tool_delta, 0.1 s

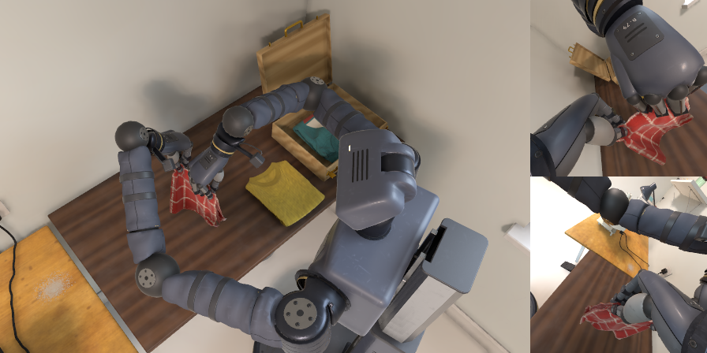R -107 1002 636, 0 100 0, -79 0 -61, 0, tips 13 38 125, 21 50 125, 4 49 127, -12 47 122, -28 49 109. L -186 1002 722, 0 100 0, -70 0 -72, 0, tips 16 -39 125, 21 -52 126, 4 -48 125, -13 -47 122, -28 -49 109. Base. Camera 1266, 3 82 57, 100 -4 0

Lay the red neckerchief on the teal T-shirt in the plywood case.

R500497492500500500500t504525490i499487495m501492496r500500500l500500500 L501496492500500500501t501475490i499516494m500506497r500500500l500500500
